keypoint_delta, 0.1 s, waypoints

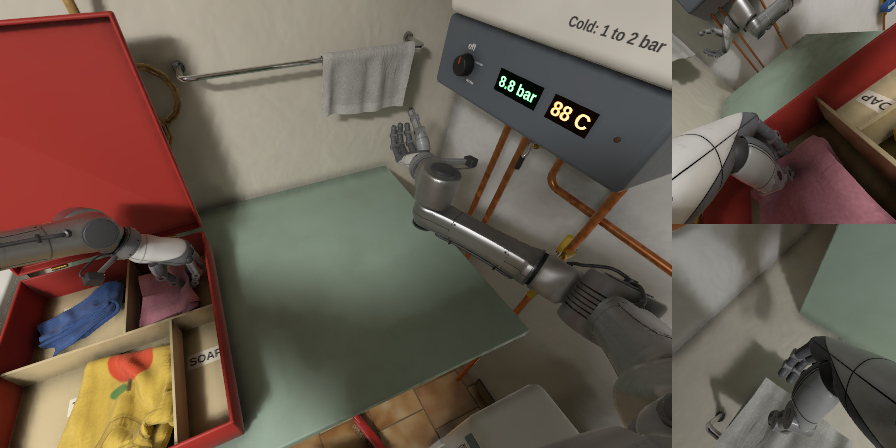R 181 377 718, -15 -53 84, -9 85 52, 49, tips 13 18 134, 25 84 135, 7 83 135, -11 84 131. L -348 608 399, -2 100 -1, -92 -2 -39, 5, tips 18 -44 133, 25 -66 136, 6 -65 136, -11 -60 132. Base. Head -12 46. Camera 645, 0 72 69, 100 0 0

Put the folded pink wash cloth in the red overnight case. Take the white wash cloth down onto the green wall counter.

R500499499498505504500498499t500500500i500499500r500500500 L497502499499500498509499503t498511502i500497500m500496500r500491499 B501500500 E502501
